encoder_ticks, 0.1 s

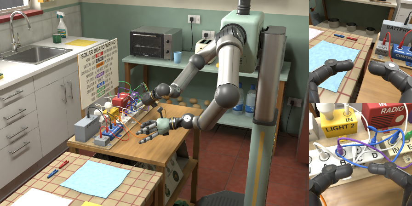R joints 48 -6 -99 67 45 -88 148, 597 89 112, 76 -27 -59, -24 -96 12, 20, tips 0 -20 129, 23 101 130, 0 18 131, -23 103 129. L joints -30 66 -40 115 67 -18 136, 426 457 158, 94 26 -21, 27 -96 -1, 20, tips 0 20 129, 23 -100 131, 0 -18 131, -23 -102 129. Torso joints 852. Base. Camera -212 1952 947, 33 -87 -37, -93 -36 1
2589,1979,916,2808,2560,1043,3732,20,0,-20,129,23,101,130,0,18,131,-23,103,129,1704,2794,1594,3356,2810,1847,3598,20,0,20,129,23,-100,131,0,-18,131,-23,-102,129,852,0,0,2048

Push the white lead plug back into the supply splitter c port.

2576,1973,936,2783,2547,1069,3729,20,0,-21,128,23,103,129,0,18,131,-23,103,129,1704,2794,1594,3355,2809,1847,3599,20,0,20,129,23,-103,128,0,-18,131,-23,-102,129,852,0,0,2048
